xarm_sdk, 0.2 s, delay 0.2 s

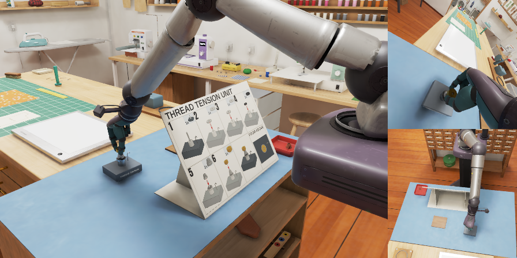R 725 123 89, -1 2 -100, 99 -16 -2, 8, tips 18 30 124, 16 62 126, 7 44 64, -10 41 57, -22 41 52. Base. Camera -51 661 546, 60 -70 -39, -76 -65 -1
arm.set_servo_cartesian([725.4, 122.5, 88.6, -179.1, -0.7, 80.5])
arm.set_gripper_position(71)
arm.move_thumb(18.0, 30.2, 124.0)
arm.move_index(16.2, 62.4, 125.7)
arm.move_middle(6.8, 44.0, 64.3)
arm.move_ring(-9.7, 41.3, 57.2)
arm.move_little(-21.5, 41.3, 51.8)
base.move(0.0, 0.0, 0.0)

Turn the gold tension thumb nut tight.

arm.set_servo_cartesian([724.4, 118.8, 91.7, -180.3, 0.1, 54.0])
arm.set_gripper_position(0)
arm.move_thumb(16.6, 44.0, 120.1)
arm.move_index(18.1, 44.2, 119.3)
arm.move_middle(6.8, 45.0, 62.4)
arm.move_ring(-10.1, 43.6, 55.4)
arm.move_little(-21.3, 41.5, 51.7)
base.move(-0.2, -0.1, 0.0)
